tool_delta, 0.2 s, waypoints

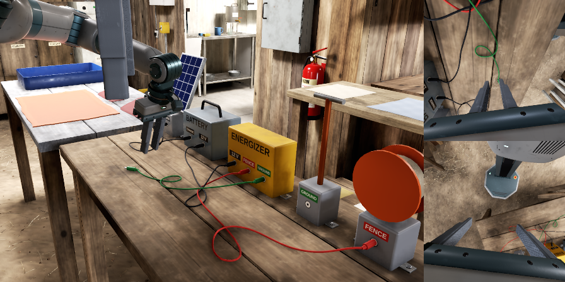R -111 88 467, 0 100 0, -14 0 99, 128. L -186 412 1059, -25 94 23, -68 0 -73, 28. Base. Camera 505, 0 35 94, 100 0 0

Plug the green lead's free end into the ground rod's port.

R500500500 L491504505497500493500 B500500500
